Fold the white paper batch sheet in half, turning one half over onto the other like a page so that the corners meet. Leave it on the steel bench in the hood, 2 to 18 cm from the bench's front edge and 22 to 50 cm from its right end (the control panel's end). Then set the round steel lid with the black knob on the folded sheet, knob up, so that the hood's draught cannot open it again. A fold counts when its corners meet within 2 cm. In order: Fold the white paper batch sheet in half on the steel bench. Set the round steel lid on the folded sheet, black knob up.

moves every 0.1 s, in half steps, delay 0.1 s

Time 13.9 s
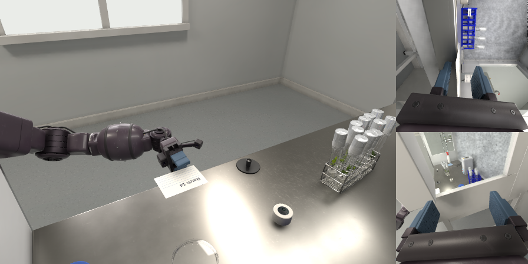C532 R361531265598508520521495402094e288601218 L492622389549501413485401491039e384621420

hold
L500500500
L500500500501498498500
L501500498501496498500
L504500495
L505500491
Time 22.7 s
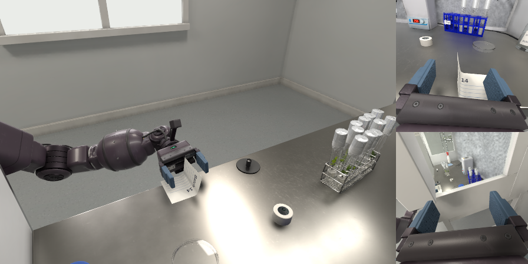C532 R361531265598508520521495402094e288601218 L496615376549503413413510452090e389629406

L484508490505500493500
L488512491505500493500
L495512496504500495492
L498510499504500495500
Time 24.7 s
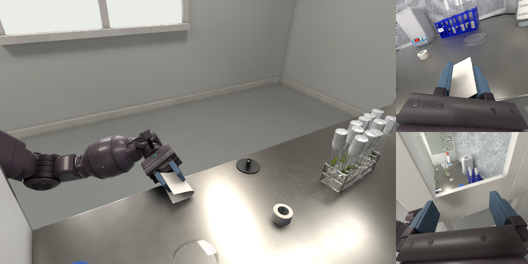C532 R361531265598508521521495402094e288601218 L486616370549503413422546458030e380636403

L504514501486500527500
L505514504482500532500
L507516505481498534500
L507516505481498536500e502500501
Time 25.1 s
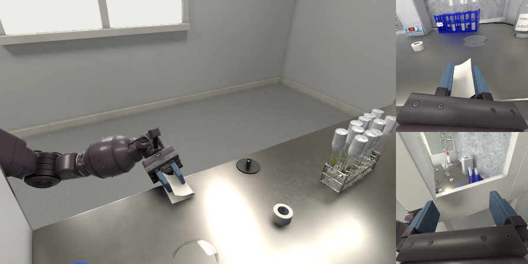C532 R361531265598508521521495402094e288601218 L487617371549503413415525453029e380635404

L507516505481500534500
L508514503482500532515
L506510502486498527500
L504506501489498519536
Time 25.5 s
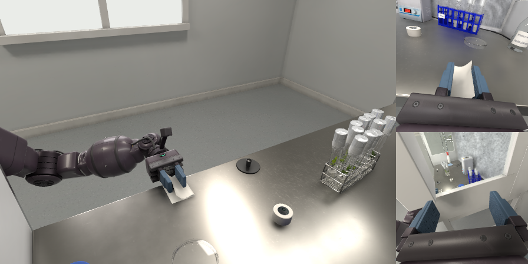C532 R361531265598508520521495402094e288601218 L488619371549503413413498451030e381634405

L497506497
L489508494
L486508493
L486510493502500501500
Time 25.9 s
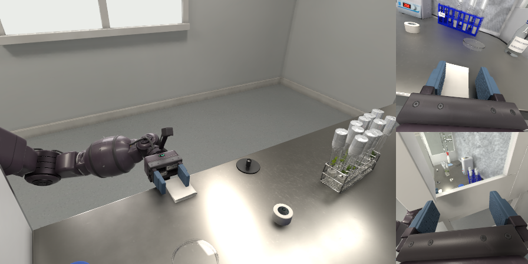C532 R361531265598508520521495402094e288601218 L487618371549503413413493451064e380634406

L490510492509502503500
L495510492517502511500
L499508491525502518500
L501506492531502520500e513458545
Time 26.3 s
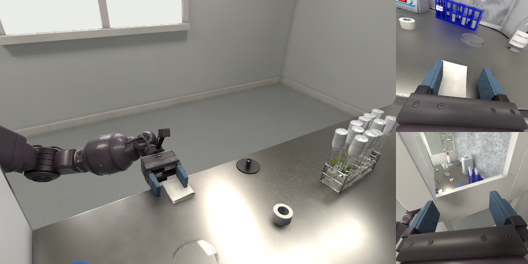C532 R361531265598508521521495402094e288601218 L485619369548512413413495451066e378633409

L504508489532502522500
L507508486532502522500
L511508483532502522500
L512508479529502519500
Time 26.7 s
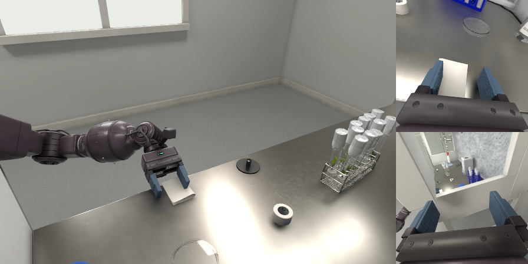C532 R361531265598508521521495402094e287601218 L486619367544538419413495451066e382624418

L514506473524502517500
L517506470519502513500
L520506469516502510500
L517506470510500508500
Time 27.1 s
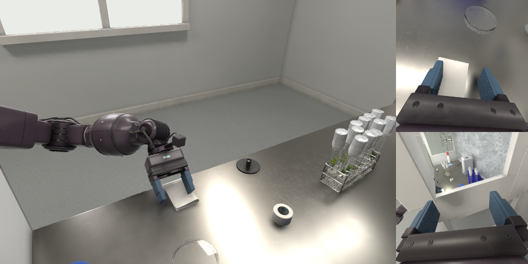C532 R361531265598508520521495402094e287601218 L489619361539555426413495451066e390614422

L515504471504500506500
L514504473
L512504479e516504486
L509504486e511506487
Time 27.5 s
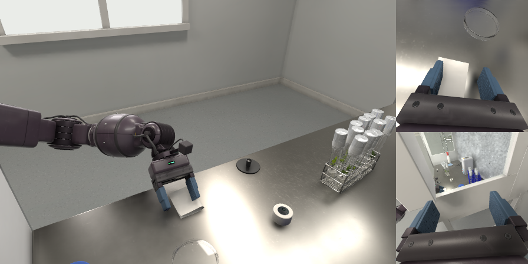C532 R361531265598508520521495402094e287601218 L492619356537558428413495451066e396611421

L505504491
hold
hold
hold
L503492503501498503500
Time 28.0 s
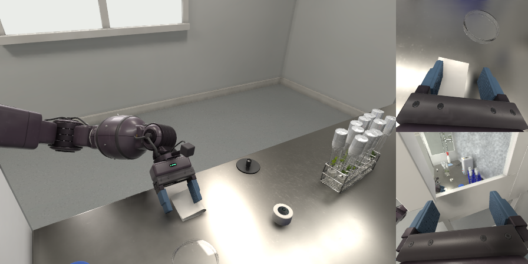C532 R361531265598508520521495402094e287601218 L493619354537558428413495451066e397612419

L506476506502494505500
L512450513504488506500
L518434521505482508494
L530432534509476510500
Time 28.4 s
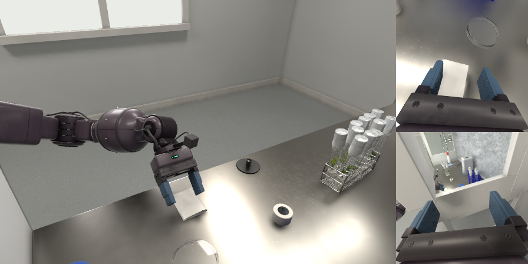C532 R361531265598508520521495402094e288601218 L495612357540561431417493445066e399608421

L542442547510472512479e530446511
L554458562510466512500
L563476574510462512500
L569490580512458513500
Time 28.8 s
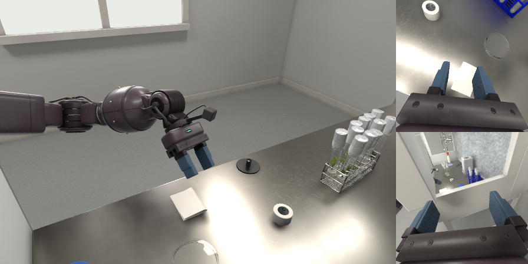C532 R361531265598508521521495402094e287601218 L504601368548569446432491428045e405597423

L571496581513454511500
L570502583512452509500
L568504582511452506500e534468483
L565504579511452506500
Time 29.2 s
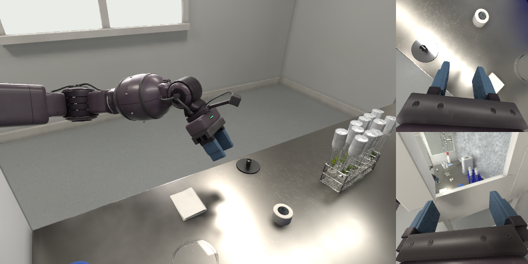C532 R361531265598508520521495402094e287601218 L519601385556577470460493409045e412586423

L560502570509454503500
L544500554508462501500
L529500538506474500500
L515502518504486499500
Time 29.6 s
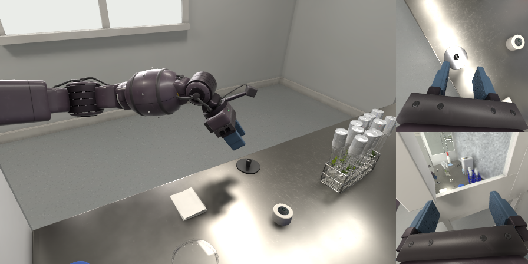C532 R361531265598508520521495402094e288601218 L530601398560580492488499401045e418580418

L504502506
hold
hold
L507510498
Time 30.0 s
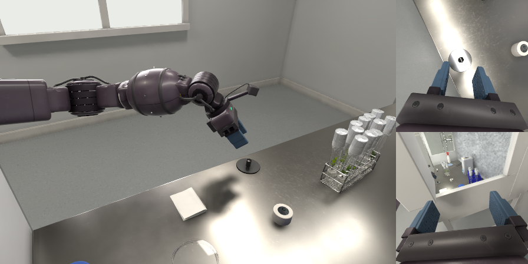C532 R361531265598508520521495402094e288601218 L531601400560580495492500400045e419578417

L516520497
L527532497
L534542495
L534550495
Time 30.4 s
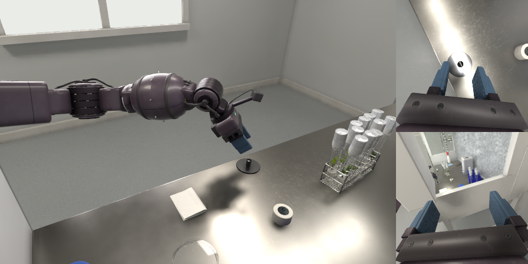C532 R361531265598508520521495402094e288601218 L535606399560580495492500400045e422579415

L531548496
L524542498
L516532497
L509522499
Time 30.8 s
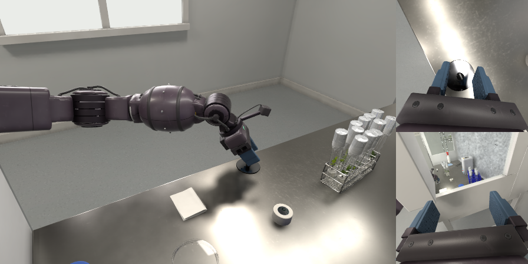C532 R361531265598508520521495402094e288601218 L541615398560580495492500400045e427581407

L504514499
hold
L500502500
L500500500499500502460
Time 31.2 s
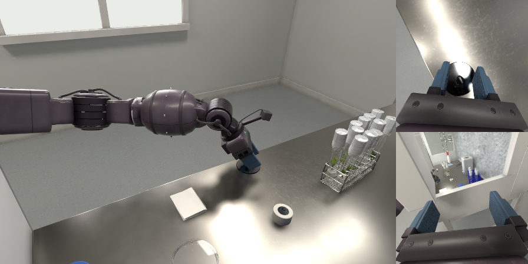C532 R361531265598508520521495402094e288601218 L542618398560580495492500400045e428582405

L500500500499500502460
L500500500500500500460
hold
L499500502500500500461
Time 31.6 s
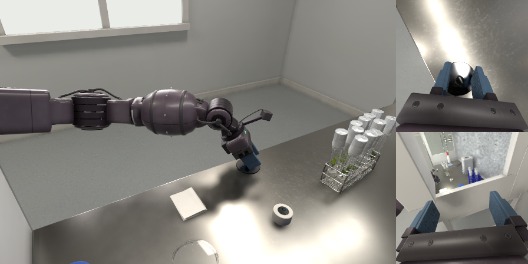C532 R361531265598508520521495402094e288601218 L542618398560580495492500400032e428582404

L500500500
hold
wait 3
L500490500e501502498
L497480497
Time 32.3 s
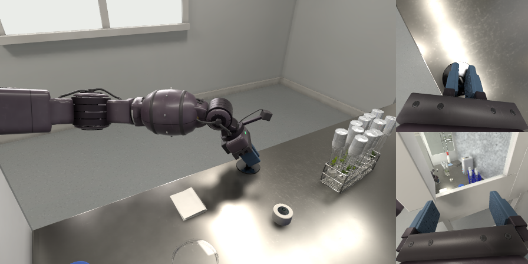C532 R361531265598508520521495402094e288601218 L542618398560580495492500400015e428582404

L489468490
L477464481
L460470464
L444480450
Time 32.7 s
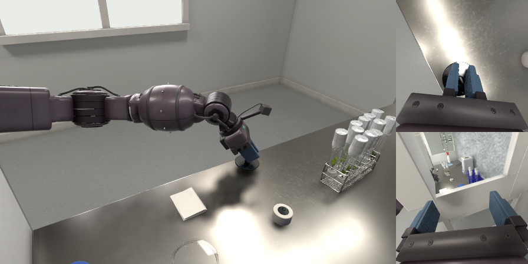C532 R361531265598508521521495402094e288601218 L540612396560580495492500400015e426581408

L431492439e461520543
L425498432e462528535
L421502429e463524531
L420502428
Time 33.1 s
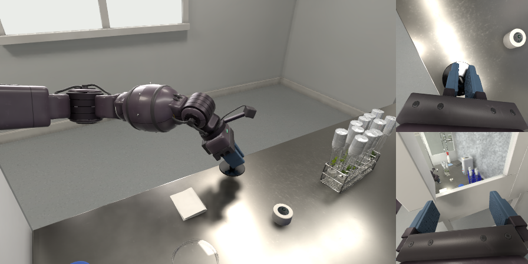C532 R362531265598508521521496402094e288601218 L526610384560580495492500400015e418584417

L420502428
L421504429
L428508434
L436514443
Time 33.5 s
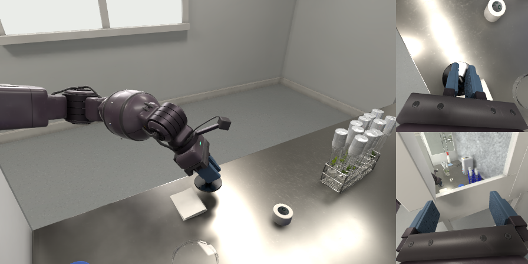C532 R361531265598508521521495402094e288601218 L509610369560580495492500400015e412587422

L454522458
L470530472
L485528484
L492520493
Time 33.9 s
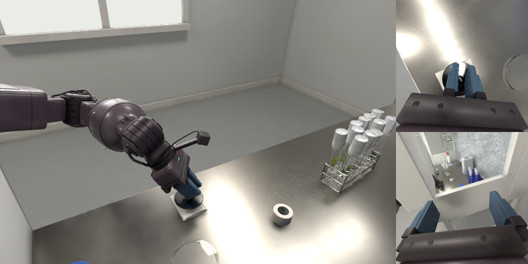C532 R361531265598508520521495402094e288601218 L499614360560580495492500400015e410590422

L497510497
hold
hold
hold
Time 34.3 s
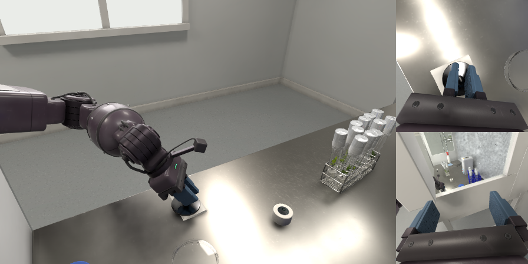C532 R361531265598508520521495402094e288601218 L498617359560580495492500400015e410592422

L500502500
L500508500
L500512500
L500512500
L500512500
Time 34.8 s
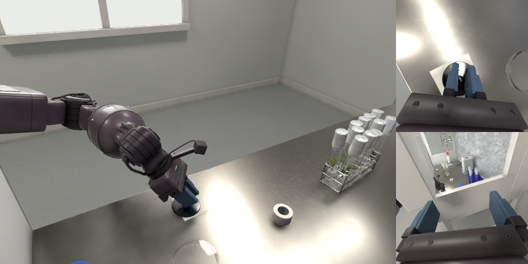C532 R361531265598508520521495402094e288601218 L498618359560580495492500400015e409592422

L501518503
L500502500
L499502502
hold
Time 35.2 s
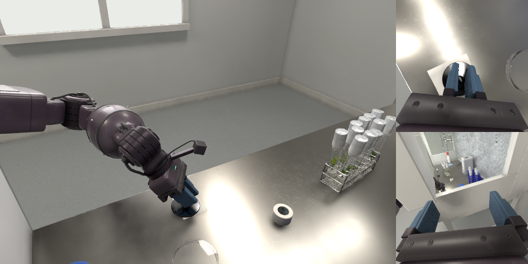C532 R361531265598508520521496402094e287601218 L498618359560580495492500400015e409592422

hold
hold
hold
hold
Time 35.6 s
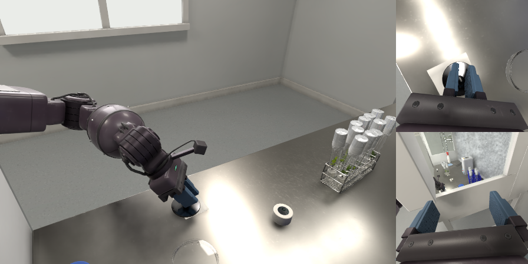C532 R361531265598508520521495402094e288601218 L498618359560580495492500400015e409592422

L502500501500500500530
hold
hold
hold
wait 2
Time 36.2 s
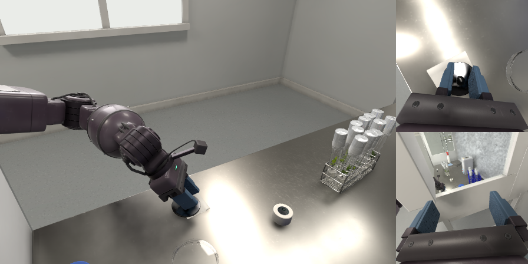C532 R361531265598508520521495402094e288601218 L498618359560580495492500400036e409592422

hold
hold
L496490501
L489476500500500500524
L478454503
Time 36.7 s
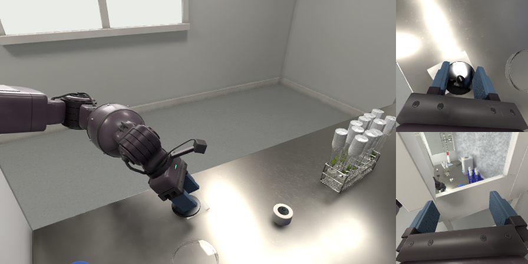C532 R362531265598508520521495402094e288601218 L497616359560580495492500400045e409592422

L464440504500500500535
L450430503
L443430505
L452446504
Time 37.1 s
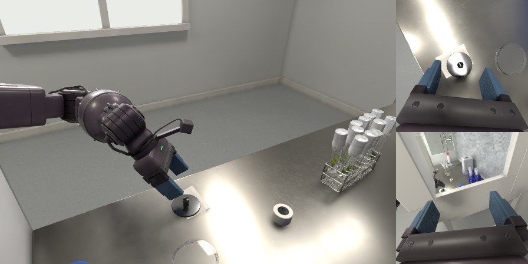C532 R361531265598508521521495402094e288601218 L489603360560580495492500400079e407588426

L467464503
L485484501
L496494501
L500500500
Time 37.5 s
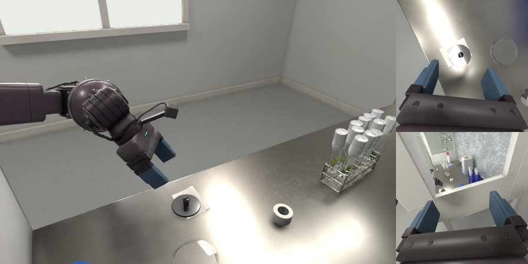C532 R361531265598508521521496402094e288601218 L483596361560580495492500400080e405586428

hold
hold
hold
hold
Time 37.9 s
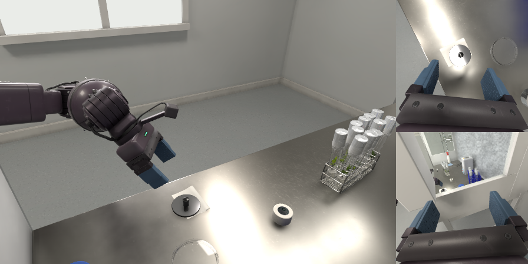C532 R361531265598508521521495402094e288601218 L483596360560580495492500400080e405586428

hold
hold
hold
hold
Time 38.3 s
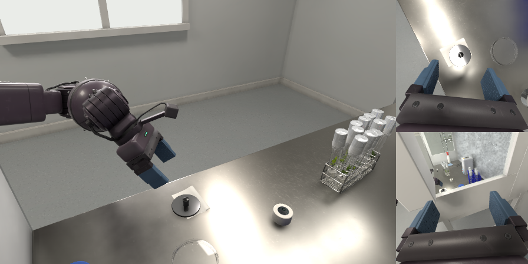C532 R361531265598508520521495402094e288601218 L483596360560580495492500400080e405586428

done
